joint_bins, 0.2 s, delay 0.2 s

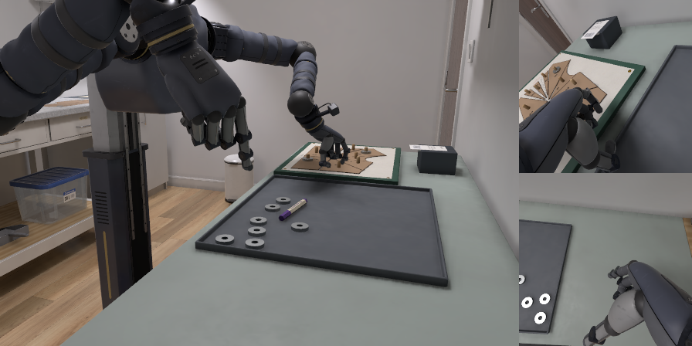R joints 10 68 19 100 84 -101 35, 426 -456 255, -26 48 -84, 88 -23 -41, 72, tips 15 -12 123, 15 106 124, 6 44 75, -10 40 66, -21 39 60. L joints 81 50 -116 123 36 -92 149, 458 265 53, 16 -8 -98, -48 -88 -1, 32, tips 16 -15 108, 16 -79 108, 7 -44 74, -10 -40 66, -22 -39 59. Torso joints 714. Base. Camera 687 -977 363, -34 90 -26, 94 35 0

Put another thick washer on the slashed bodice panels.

128 128 128 128 128 128 128 191 128 128 128 128 128 128 128 128 128 128 128 128 128 128 128 124 104 129 132 128 115 136 85 128 128 128 128 128 128 128 128 128 128 128 128 128 128 128 128 128 128 128
